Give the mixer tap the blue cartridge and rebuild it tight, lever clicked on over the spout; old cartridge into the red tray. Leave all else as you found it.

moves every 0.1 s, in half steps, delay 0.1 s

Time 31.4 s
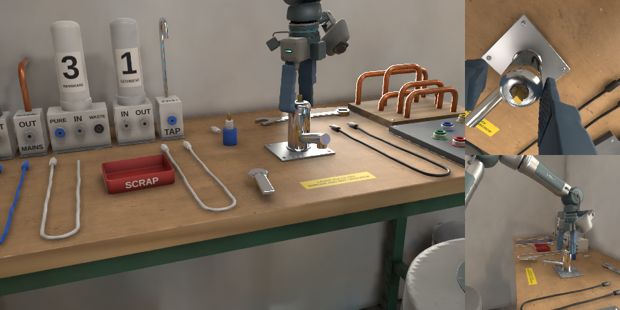C521 R537568500504600504564495576061e576467419

R502496499500500500460
R502496499500500500460
R502496499501500502490
R502496499501500502490
R502496499500500500490
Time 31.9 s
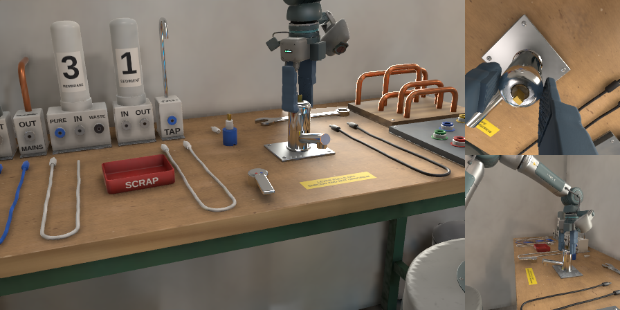C521 R537568500503600504564495576048e576466419

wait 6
R503494500
hold
hold
R498494501500486500500
R495494504500466500500
R488494505500434503500
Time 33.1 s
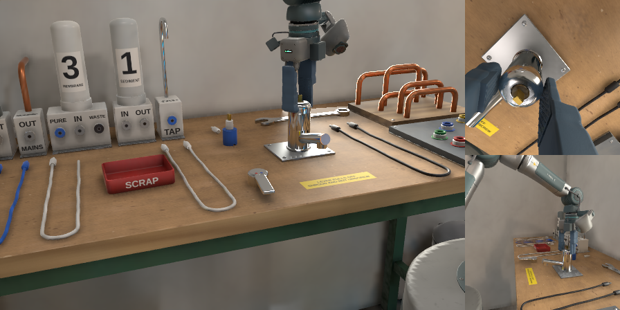C521 R537568500504600504559495580048e576467420

R484494506500408503500
R478494502500394503500
R479494499498390501500
R478494495497388503500
R480494491497388503500
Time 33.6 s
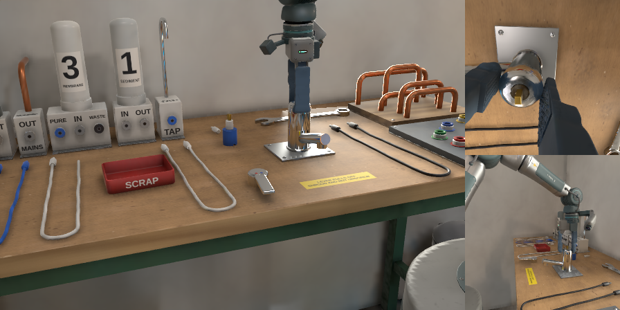C521 R532567501500600506475494597048e575467419

R483494488497388503500
R486494486497388503500
R489494483497386500500
R493494482498386501500
R498494481498386501500
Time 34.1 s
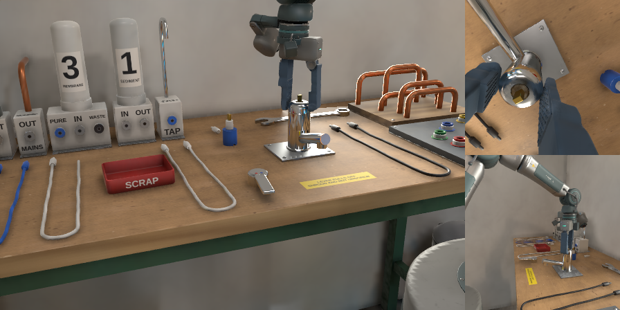C521 R528567496494600501404494526048e575467419

R502494480500386500500
R506494482501386502500
R509494485500386503500
R513494487498386501500
R515494490500386503500
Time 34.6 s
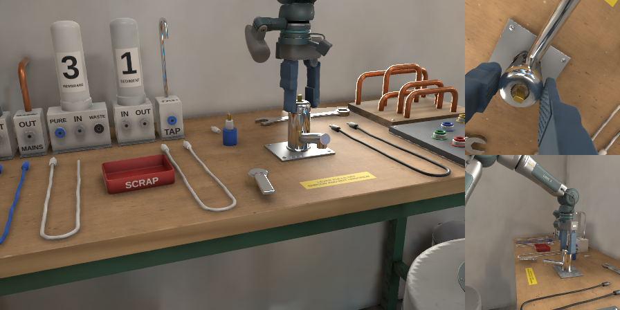C521 R530567490497600496429495430048e575466417

R516494494500386503500
R517494499500386503500
R518494503498386501500
R518494506498386501500
R516494510498388501500
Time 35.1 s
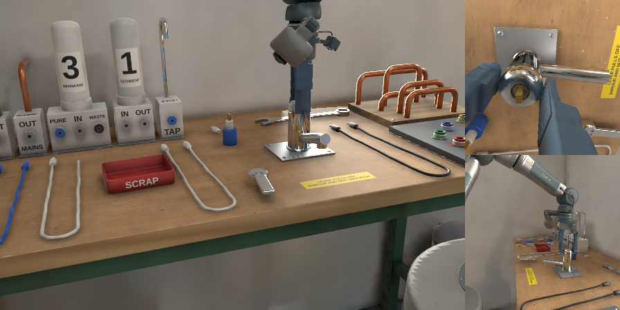C521 R536567489502600495526495404048e577465416

R514494514498388501500
R510494518497386500500
R507494521500388500500
R502494519500392500500
R500494518500400500500
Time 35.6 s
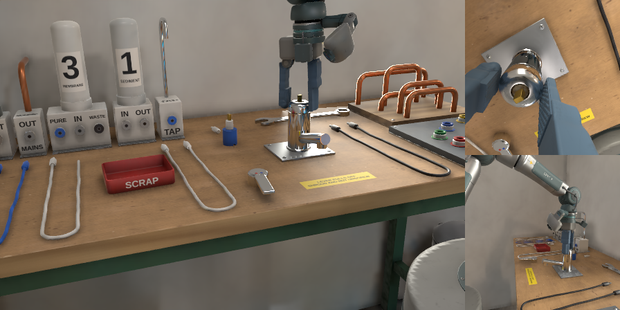C521 R540567494505600498596495474048e577465417

R496494514500424500500
R496494508501452502514
R497496503501478502500
hold
R497496497500500500500
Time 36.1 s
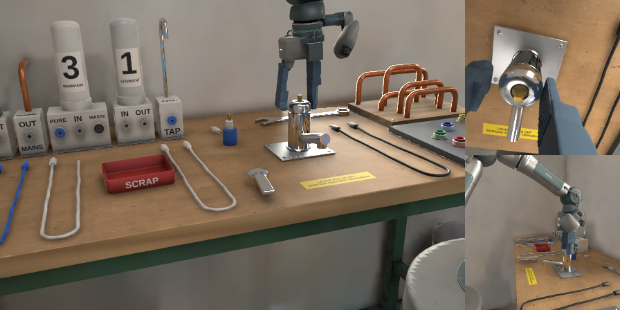C521 R540567497506600501597494524062e577466418

hold
hold
R502496496501508502500
R505494493501520502500
R507496486500548500500
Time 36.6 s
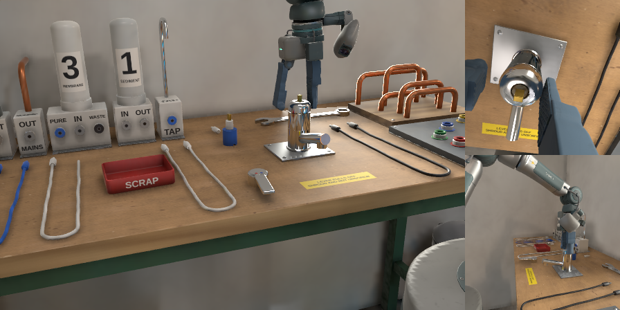C521 R540567497505600501598494521062e577465417

R506498479500574500500
R501498476500592500500
R494496474500602500500
R488498473499606498500
R485498476499608498500
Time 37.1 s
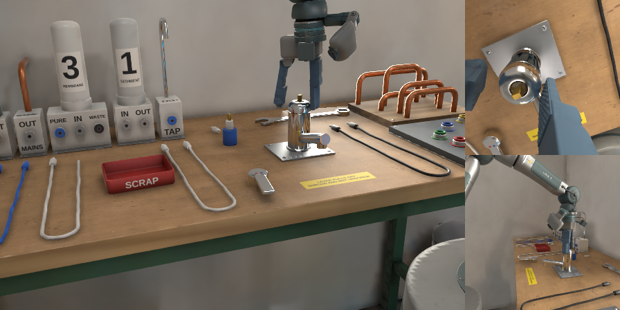C521 R539566492505600497584495447062e578465415

R480498482500608500500
R477498488502608499500
R474498490502606499500
R473498496500606500500
R476496502500608500500
